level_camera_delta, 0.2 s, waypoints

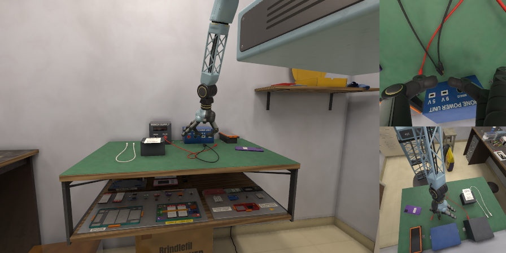R 88 185 1020, -2 95 32, -98 -8 17, 20, tips 0 -23 157, 30 122 160, 0 21 160, -30 125 157. Camera 1076, 0 12 99, 100 -1 0

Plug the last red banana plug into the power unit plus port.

R541510500500507500499t500500500i500504496m500500500r500500500
